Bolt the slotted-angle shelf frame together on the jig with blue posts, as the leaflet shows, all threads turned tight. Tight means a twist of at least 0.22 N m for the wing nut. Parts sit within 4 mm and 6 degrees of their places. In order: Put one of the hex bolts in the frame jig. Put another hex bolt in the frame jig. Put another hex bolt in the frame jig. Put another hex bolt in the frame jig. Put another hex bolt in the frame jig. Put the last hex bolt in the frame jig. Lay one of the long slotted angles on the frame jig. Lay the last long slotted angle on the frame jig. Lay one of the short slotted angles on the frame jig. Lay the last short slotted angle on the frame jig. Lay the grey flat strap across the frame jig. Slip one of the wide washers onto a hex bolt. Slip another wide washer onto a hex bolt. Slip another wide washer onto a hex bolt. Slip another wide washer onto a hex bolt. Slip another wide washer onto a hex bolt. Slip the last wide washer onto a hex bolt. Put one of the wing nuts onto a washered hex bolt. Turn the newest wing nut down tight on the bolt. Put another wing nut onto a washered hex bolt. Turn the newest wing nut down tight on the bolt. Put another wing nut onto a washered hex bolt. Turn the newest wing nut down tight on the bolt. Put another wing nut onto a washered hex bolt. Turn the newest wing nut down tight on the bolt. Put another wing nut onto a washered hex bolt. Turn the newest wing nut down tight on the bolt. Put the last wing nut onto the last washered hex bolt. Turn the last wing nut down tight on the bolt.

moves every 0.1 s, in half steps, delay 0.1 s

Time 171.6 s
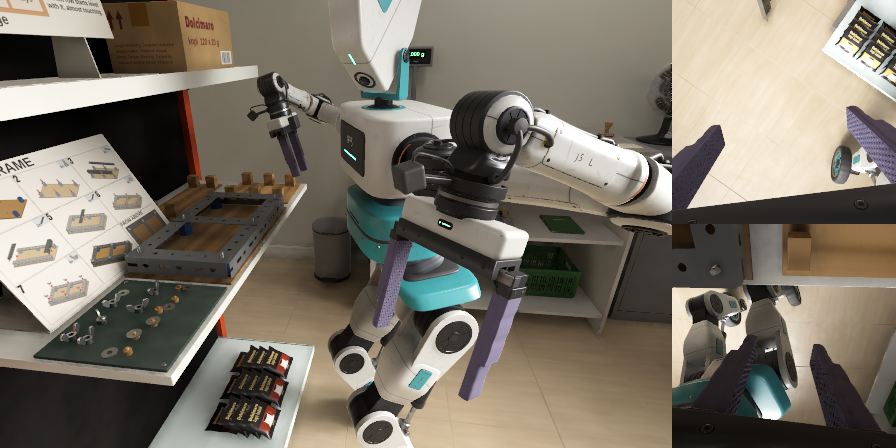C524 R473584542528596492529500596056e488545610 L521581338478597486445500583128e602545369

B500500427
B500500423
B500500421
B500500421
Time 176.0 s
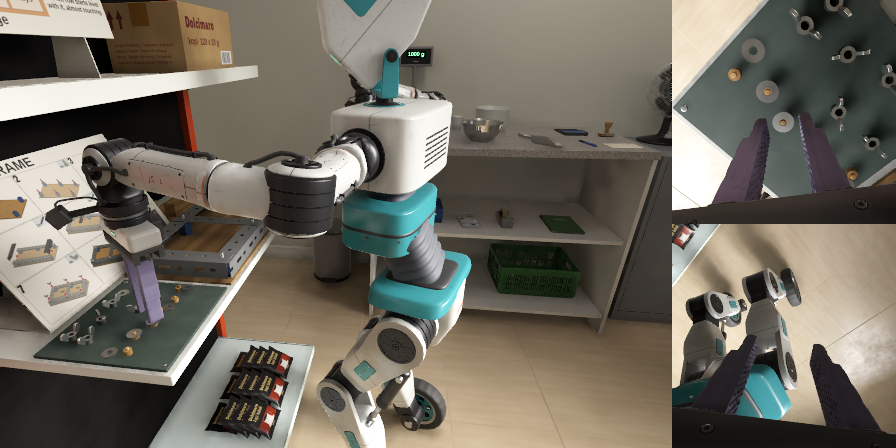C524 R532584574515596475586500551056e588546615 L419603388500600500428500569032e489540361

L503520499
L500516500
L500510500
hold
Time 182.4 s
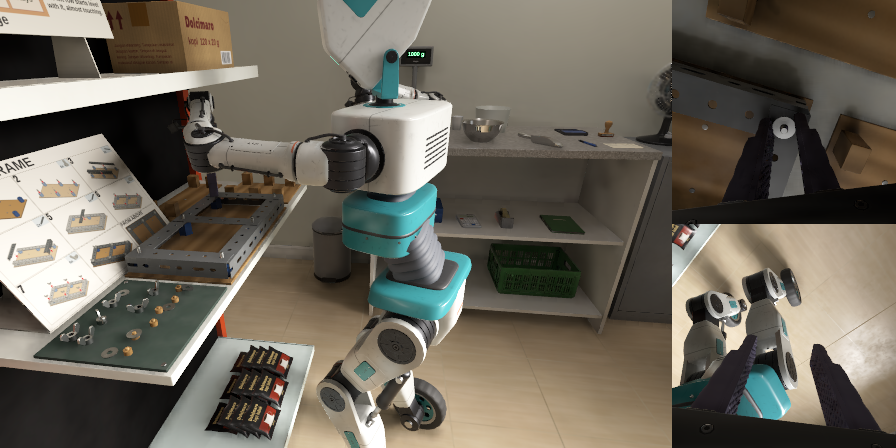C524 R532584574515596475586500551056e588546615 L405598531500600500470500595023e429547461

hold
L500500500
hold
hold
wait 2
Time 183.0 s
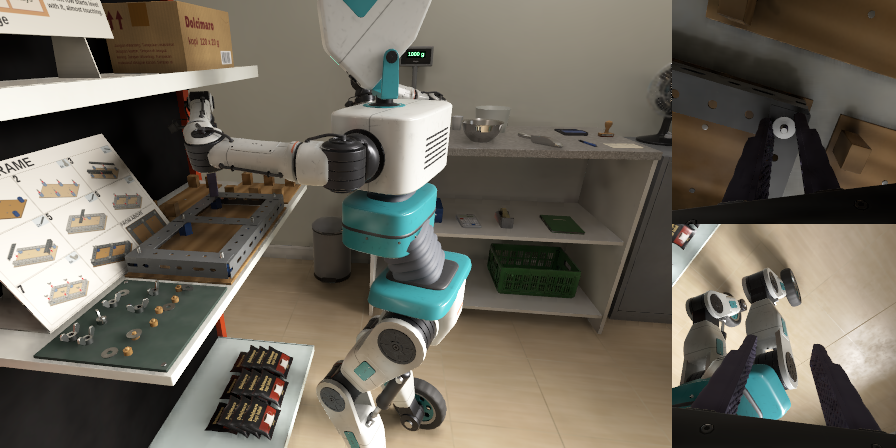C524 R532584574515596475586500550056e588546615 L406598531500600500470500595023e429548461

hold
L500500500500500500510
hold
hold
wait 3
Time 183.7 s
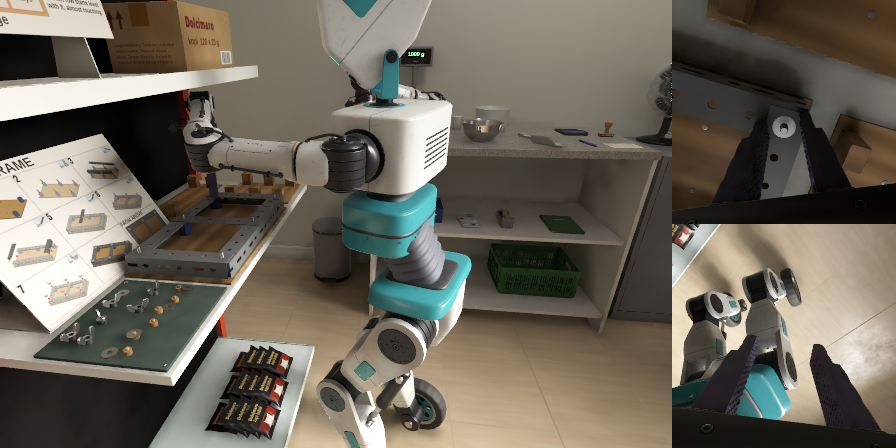C524 R532584574515596475586500551056e588546615 L406598531500600500470500595033e429548461

L500496500
L500480500
L500470496
L499480479500504500500
L494496457498508499500
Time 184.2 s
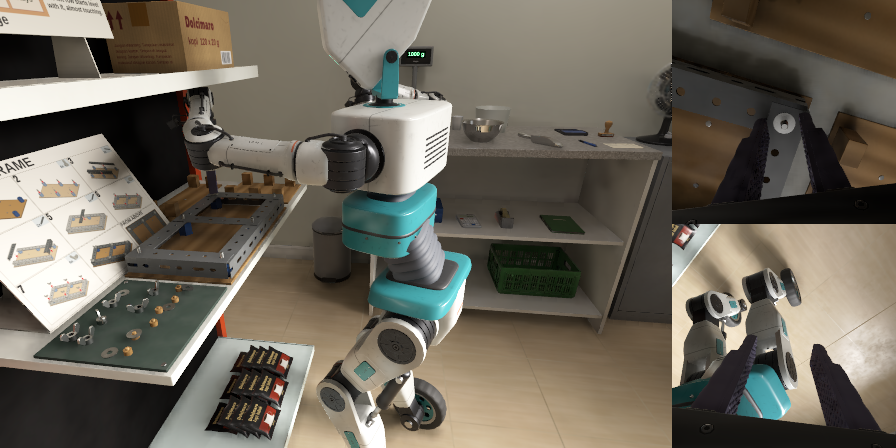C524 R532584574515596475586500551056e588546615 L406594530500600500470500595033e429546461

L491502429498514499500e483490425
L490500408500518500500e482490404
L490498397500520500500e488496398
L490500397500520500500e496490400
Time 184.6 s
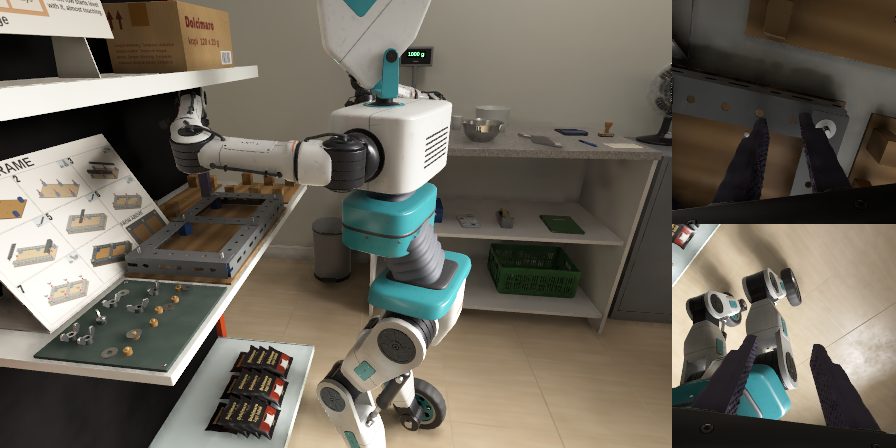C524 R532584574515596475586500551056e588546615 L404593516499600500480500598033e426545447

L489500396499520497500e503492403
L489500395499520497500e509500409
L489500396498520499500
L489500396498520499500
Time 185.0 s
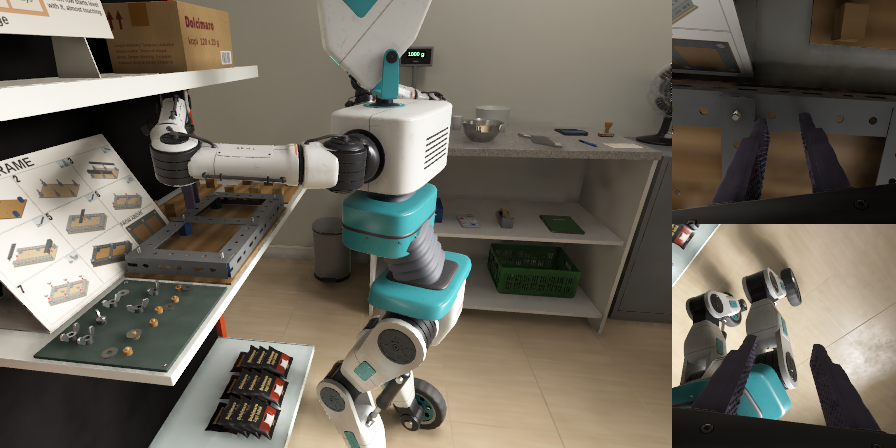C524 R532584574515596475586500550056e588546615 L401593493500600500495500600033e427544425

L490498397500520500500
L490500397500520500500
L489500396498520499500
L488500398498518499500
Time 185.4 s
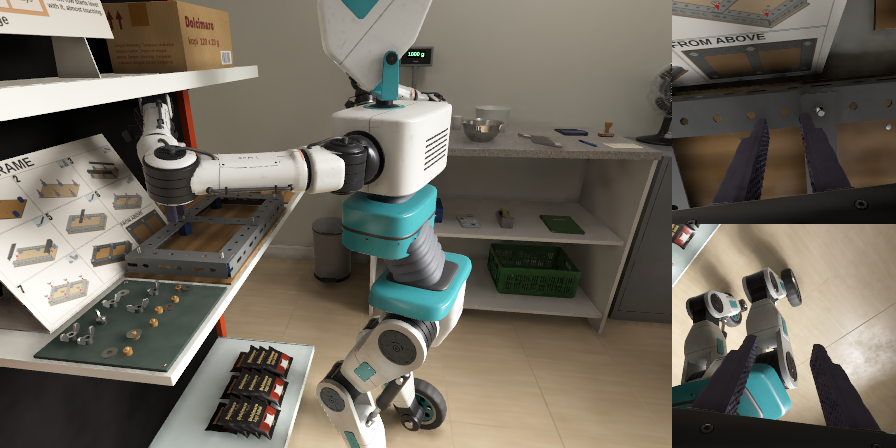C524 R532584574515596475586500551056e588546615 L399593471499600501510499599033e432546406

L488500398498518499500e540500433
L489500396498520499500
L489500396498520499500
L489502396500520500500
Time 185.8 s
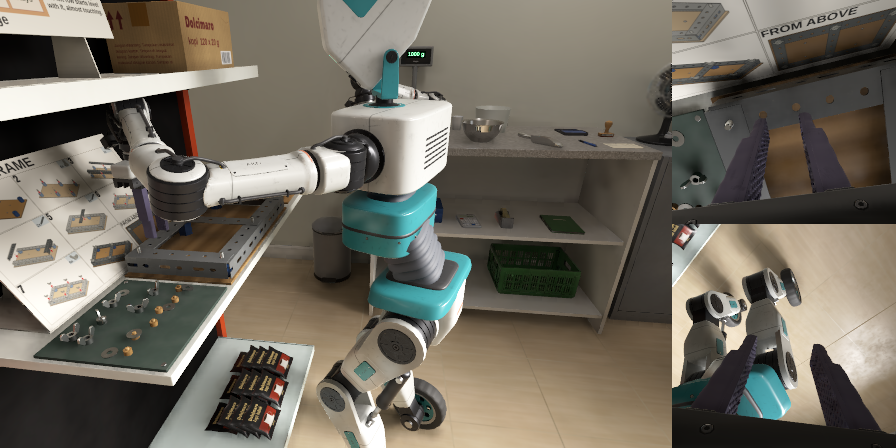C524 R532584574515596475586500550056e588546615 L396593448500600500525500597033e441547391

L488504398500520500500
L489510401497520501500
L491526409497518501500
L492538420500516500500
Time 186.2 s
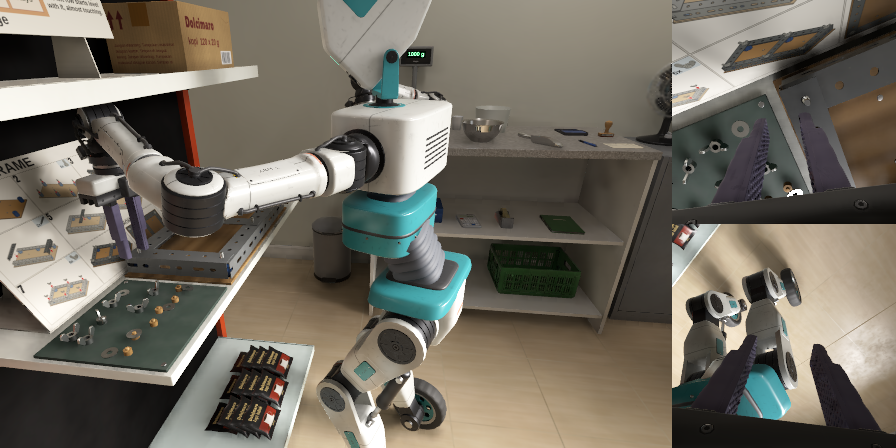C524 R532584574515596475586500550056e588546615 L394594426500600500539500592033e450548380

L494536444500512500500
L496524467
L498512486497502501500
hold
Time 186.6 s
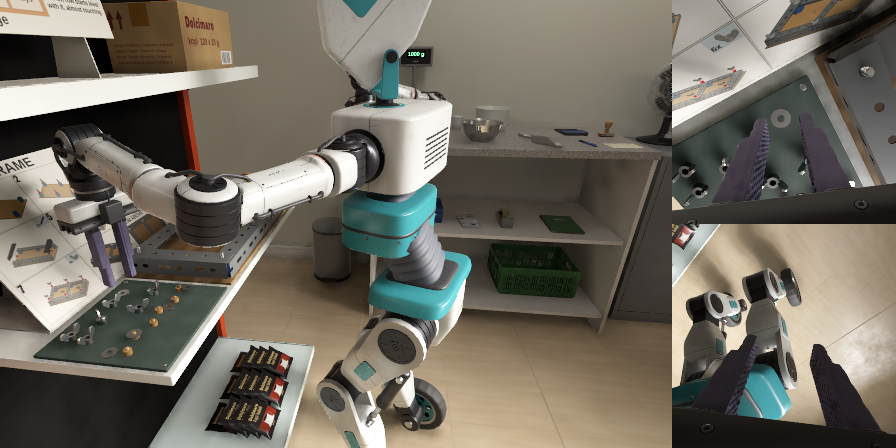C524 R532584574515596475586500550056e588546615 L393601413500600501547499588033e456549375

hold
hold
L499506502
L499516502
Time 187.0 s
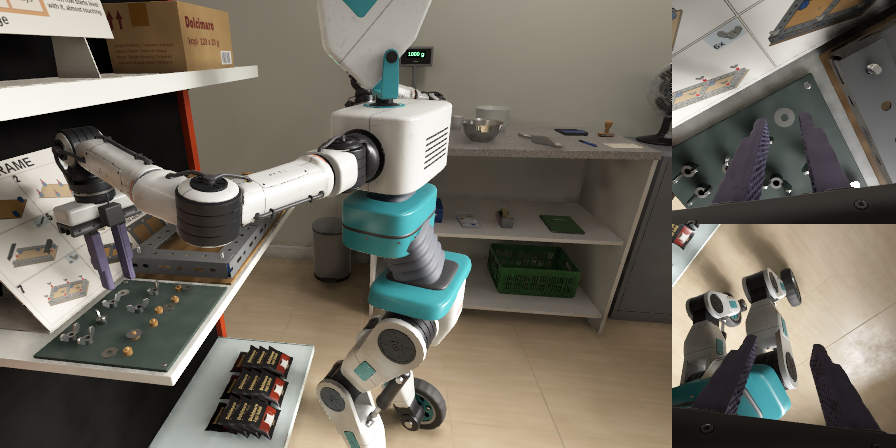C524 R532584574515596475586500551056e588546615 L393602412500600499547500588033e456549375

L500526500
L500530500
L500524500
L500514500
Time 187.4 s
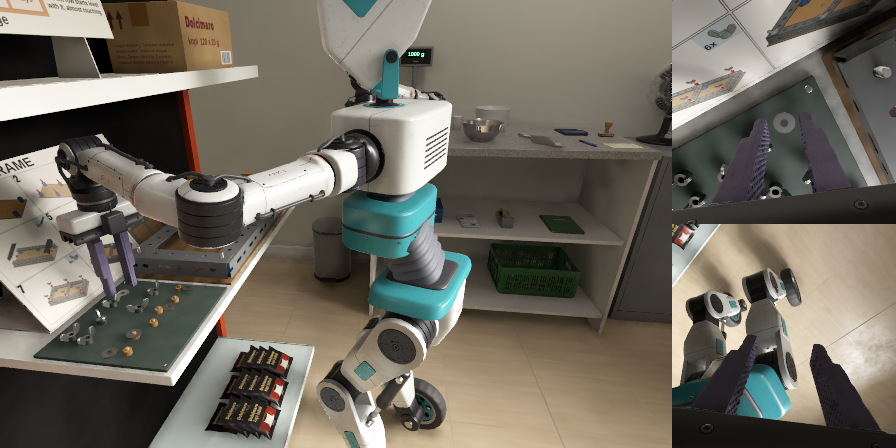C524 R532584574515596475586500551056e588546615 L393607413500600499547501588033e456550375

L500506500
hold
hold
L500502500500500500468
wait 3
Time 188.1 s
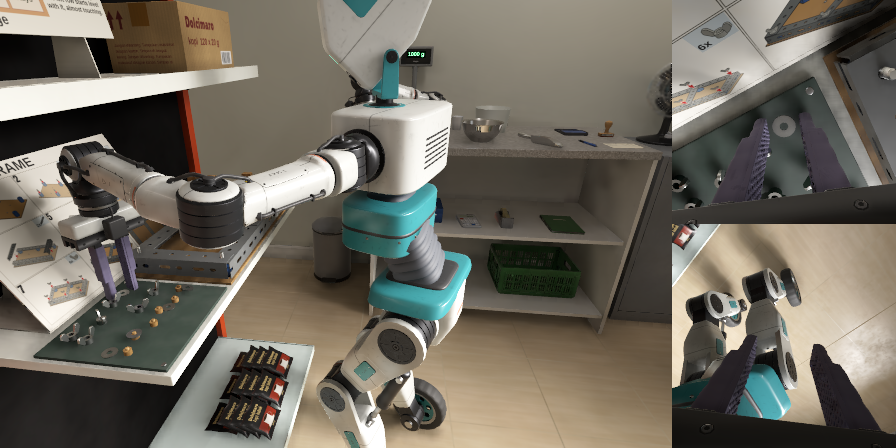C524 R532584574515596475586500551056e588546615 L393608413500600500547500588033e457550375

hold
hold
hold
hold
L500490500
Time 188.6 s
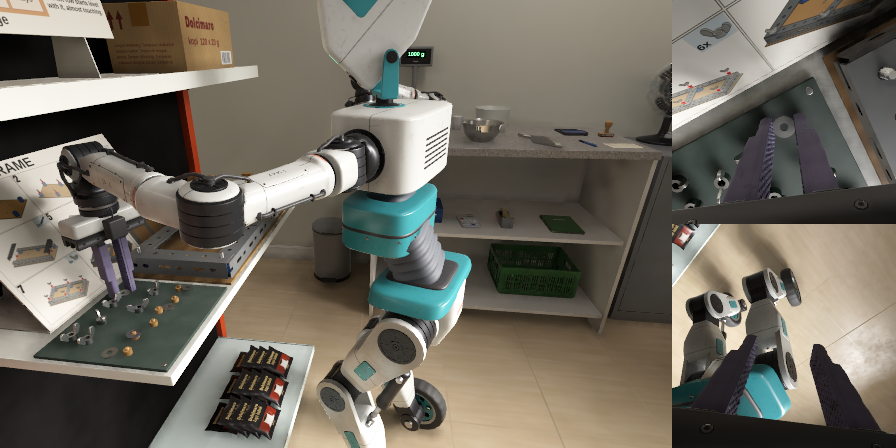C524 R532584574515596475586500551056e588546615 L393608413500600500547500588022e457550375

L500464500
L501450507
L509458518
L520470541
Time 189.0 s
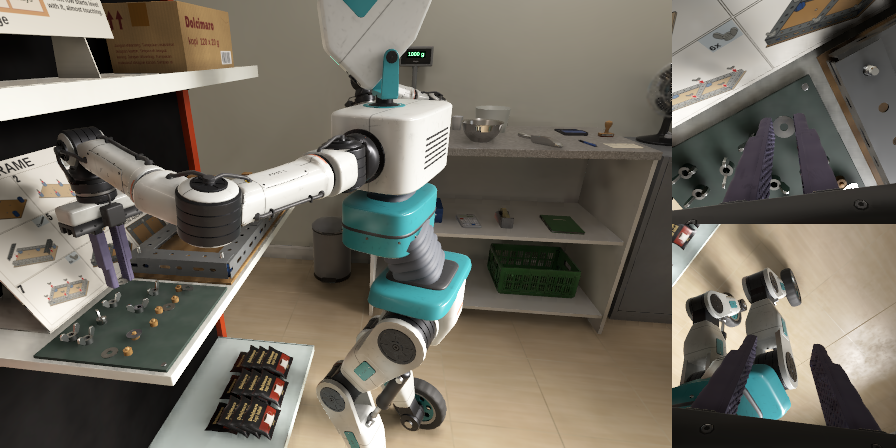C524 R532584574515596475586500551056e588546615 L393601414500600500547500588022e456549375

L534476568
L543482586
L547492595
L550500598
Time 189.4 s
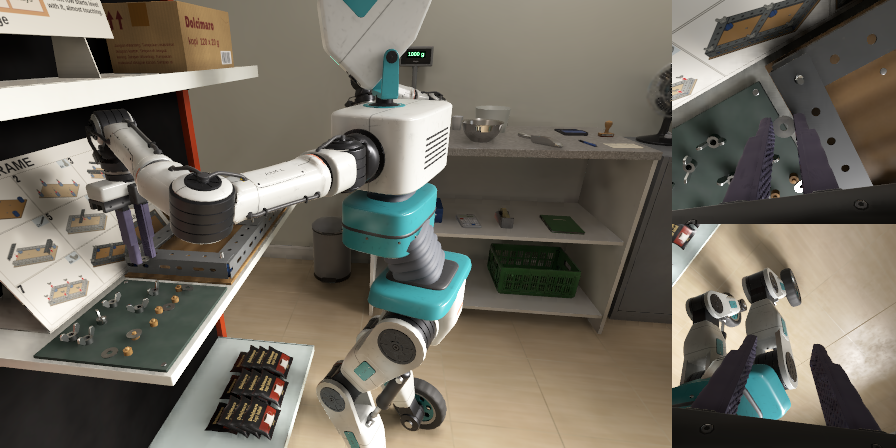C524 R532584574515596475586500551056e588546615 L401596429499600499547501588022e453549378

L549502600e468496533
L549506600e464496538
L548510597e460498545
L547506595e460496549
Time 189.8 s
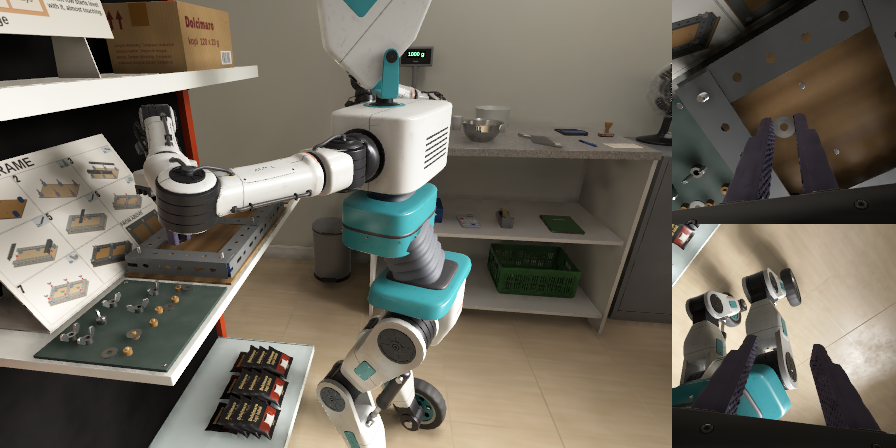C524 R532584574515596475586500551056e588546615 L411597450499600499547501588022e445549385

L547496595
L549490595
L548494597
L548498597
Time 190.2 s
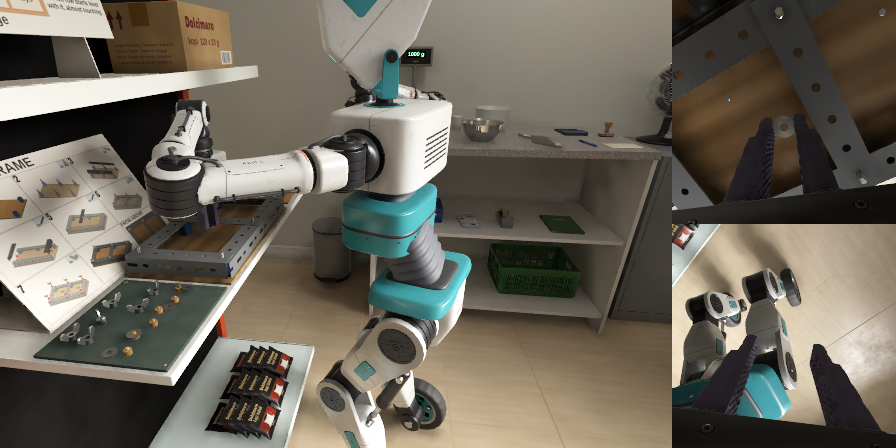C524 R532584574515596475586500551056e588546615 L422597471499600499547501588022e436548398

L550500598
L549500600
L549498600e476488598
L550494598e484486597
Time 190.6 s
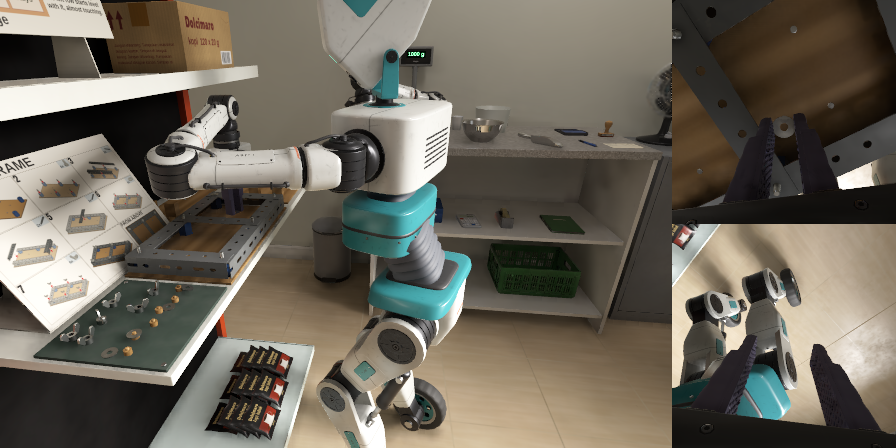C524 R532584574515596475586500551056e588546615 L433596493500600499547501588022e428547418

L548490597e492486603
L547490599e499488602
L548490597e507484599
L542490583
